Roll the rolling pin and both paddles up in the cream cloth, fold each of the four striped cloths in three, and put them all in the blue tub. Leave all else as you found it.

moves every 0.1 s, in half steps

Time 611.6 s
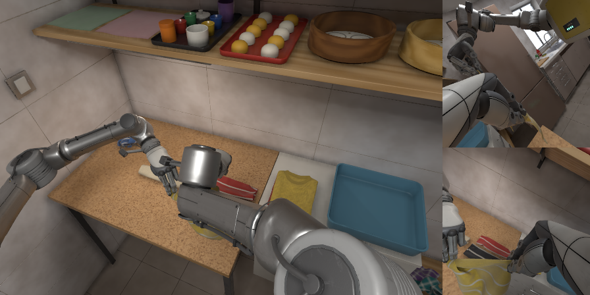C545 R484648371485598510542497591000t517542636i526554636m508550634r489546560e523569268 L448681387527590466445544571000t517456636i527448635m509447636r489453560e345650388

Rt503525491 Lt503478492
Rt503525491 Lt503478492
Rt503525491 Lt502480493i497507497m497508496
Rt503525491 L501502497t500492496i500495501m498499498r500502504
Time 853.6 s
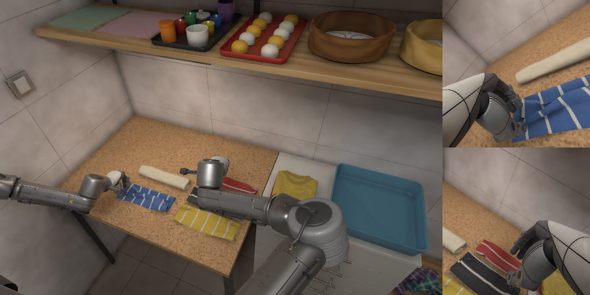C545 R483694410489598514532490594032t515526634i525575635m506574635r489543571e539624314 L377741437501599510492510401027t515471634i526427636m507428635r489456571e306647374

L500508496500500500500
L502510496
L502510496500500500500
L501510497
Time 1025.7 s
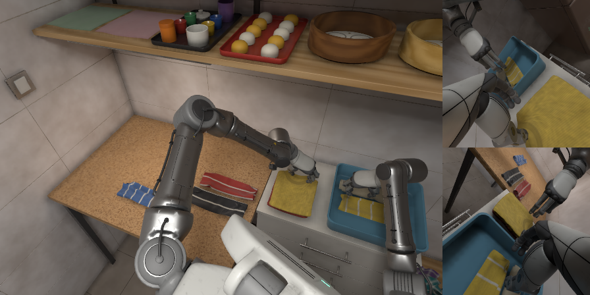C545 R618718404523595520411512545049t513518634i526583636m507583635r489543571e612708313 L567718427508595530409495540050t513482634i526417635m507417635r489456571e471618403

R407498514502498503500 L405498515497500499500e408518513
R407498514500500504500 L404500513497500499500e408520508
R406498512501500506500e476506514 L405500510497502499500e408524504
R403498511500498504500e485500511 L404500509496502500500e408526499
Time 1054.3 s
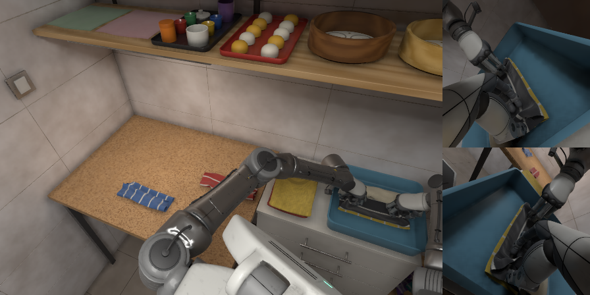C545 R664743394518597515411510544031t515527634i526574635m507575635r489544570e627696308 L619743414505596527409494540031t515473634i525426636m506426636r489457571e519656386

R496494498498500492500r500499502 L494494497504498507500
R496494498498502492500 L494494497504498507500
R498494497496502493500 L494494497504498507500
R498494497497502495500 L492494498504498507500
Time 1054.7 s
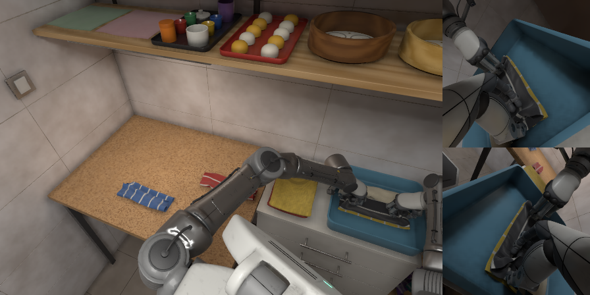C545 R664743393523596513412515545032t515527634i526574635m507574635r489543571e627697308 L619743414500596529409488539030t515472634i525426636m506426636r489457572e521654384

R498494497497502495500 L492494498506498506500
R498496497496502493500 L494494497506498506500
hold
hold
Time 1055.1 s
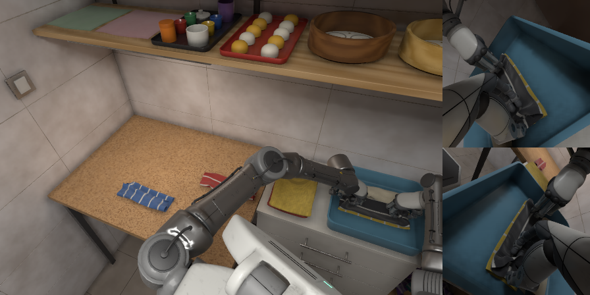C545 R665743393527596511413519545031t515527634i526574635m507574635r489543571e627697308 L618742414497595532409484537030t515472634i525426636m506426636r489457572e522652383

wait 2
R497496499499500498500 L496498498501498502500
R497496499497500495500 L495498498503498505500
R499496498495502491500 L495496498505496509500
R501496497494502490500 L493496499508496509500
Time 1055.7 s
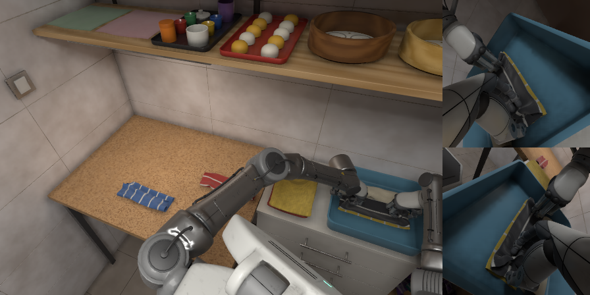C545 R665742393530595509414523545031t515527634i526574635m507574635r489543571e627697308 L618742415493594533409480536030t515472634i525426636m506426636r489457572e524652382

R502496499494502490500 L493496499509496511500
R502494499494502490500 L491498500509496511500
R502496496494502490500 L491496500509494511500
R502496496494502490500 L488496500509494511500
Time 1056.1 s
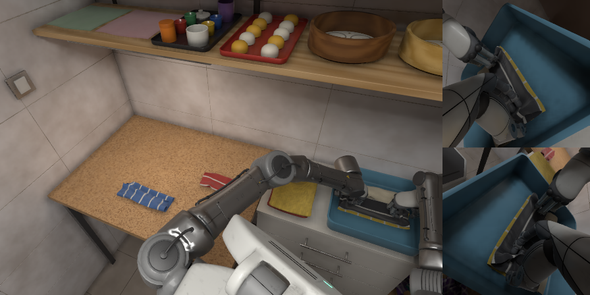C545 R666742393537593504416531545031t515527634i526574635m507574635r489543571e626697309 L617742416484591538410471531030t515472634i525426636m506426636r489457572e527652378

R504494495492502491500 L488494500509496511500
R504494495492502491500 L487494501509496511500
R504494495495502491500 L489494501505498509500
R502494496497502495500 L490496499504498507500
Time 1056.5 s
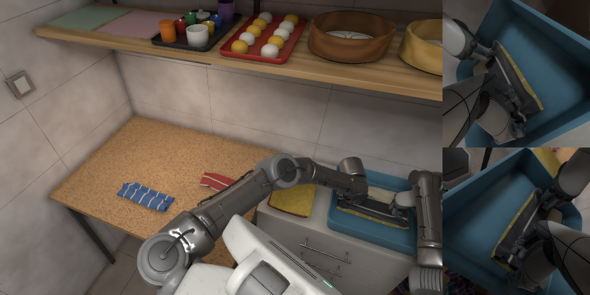C545 R668742392543590499419538545032t515527634i526575635m507574635r489543571e626696309 L615742416476588542411463527031t515472634i525425636m506426636r489457572e530651375

hold
R496496498499500498500
R496498498
hold
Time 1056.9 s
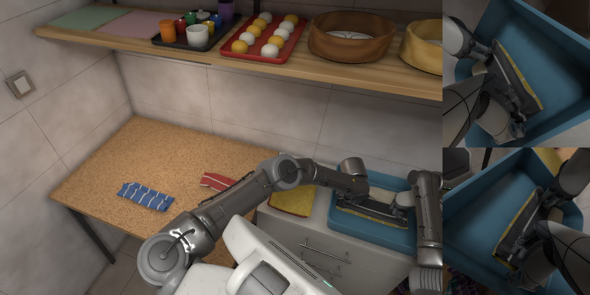C545 R669741391544590498420540545032t515527634i526575635m507574635r489543571e626696310 L614742416474587543412461526031t515472634i525425636m506426636r489457572e530651375

hold
hold
R496488498 L495488498501500497500
R496480498 L494480497500502496500
R496470498503500501500 L492470498500502496500e493476508
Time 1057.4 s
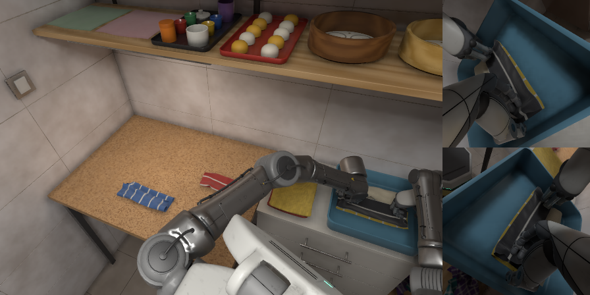C545 R669740391544590498420540545032t515527634i526575635m507574635r489543571e627695309 L614740417476587543411462527031t515472634i525425636m506426636r489457572e529649376

R496464498504500502500e503490505 L494464497497502495500e493474508
R498460497505500504500e504486507 L494458497496502493500
R497458495504498507500 L494456497494504490500
R492458498505498509500 L487456498495504487500
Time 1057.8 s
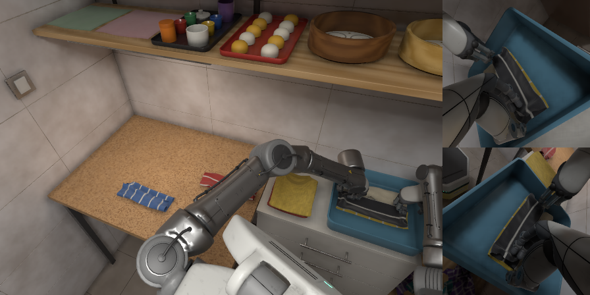C545 R668731391540592502418535545032t515527634i526575635m507574635r489543571e628694309 L614732416482590541410469530030t515472634i525425636m506426636r489457572e526640379

R486458499507498508500 L486456499495504487500
R479460500508498509500 L481460499492506486500
R477462499507498512500 L478460498489506485500
R474464503507498512500 L475464500489506485500
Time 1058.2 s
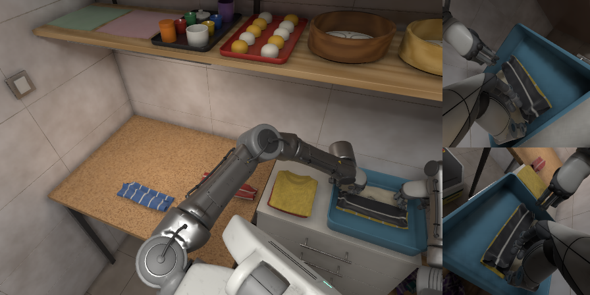C545 R665724392533594507415526546032t515527634i526575635m507574635r489543571e629693308 L611724416493593537409479535030t515472634i525425636m506426636r489457572e517632386

R472468504506496510500 L476468502491504484500
R477476504505496509500 L479476503493504488500e467496523
R482480501502498508500 L484482500495504491500
R488488500501500506500 L490490499495502496500
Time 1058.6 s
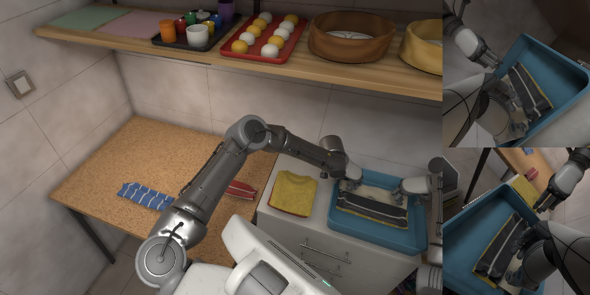C545 R660719393527596511413520545032t515527634i526575635m507574635r489543571e629693309 L608719417501595533408488538030t515472634i525425636m506426636r489457572e509628391

hold
hold
L496498498
hold
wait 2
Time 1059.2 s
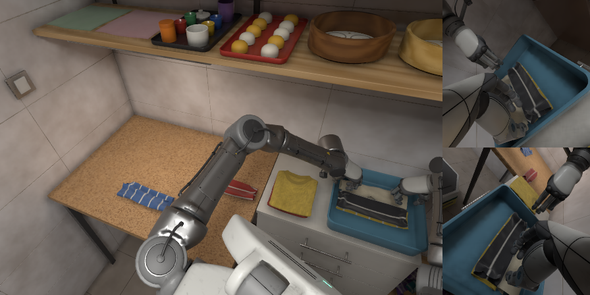C545 R660719393527596511413519545032t515527634i526575635m507574635r489543571e629693309 L608719417501595532408489538030t515472634i525425636m506426636r489457572e508629392

hold
hold
L497500499
hold
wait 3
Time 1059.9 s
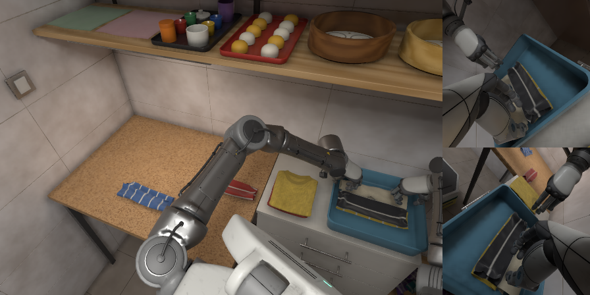C545 R660719393527596511413519545032t515527634i526575635m507574635r489543571e629693309 L608720417501595532408489538030t515472634i525425636m506426636r489457572e509629392

B499507501
B497518502
B494531504
B492543506
